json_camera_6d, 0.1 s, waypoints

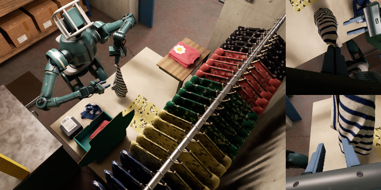R -271 -85 1574, 57 -30 77, 75 57 -33, 35. L -179 -225 1436, -17 61 78, -97 5 -25, 2. Base. Camera 1501, 3 -54 -84
{"right": {"position": [-0.271, -0.085, 1.574], "rotation": [0.331, -0.767, -0.550, 0.754, 0.565, -0.335], "gripper": 0.035}, "left": {"position": [-0.179, -0.225, 1.436], "rotation": [0.194, 0.791, -0.580, -0.967, 0.055, -0.249], "gripper": 0.002}, "base": [0.000, 0.000, 0.000]}

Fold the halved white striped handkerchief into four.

{"right": {"position": [-0.271, -0.085, 1.574], "rotation": [0.333, -0.772, -0.542, 0.748, 0.566, -0.346], "gripper": 0.034}, "left": {"position": [-0.180, -0.225, 1.435], "rotation": [0.188, 0.792, -0.581, -0.968, 0.050, -0.246], "gripper": 0.000}, "base": [0.000, 0.000, 0.001]}
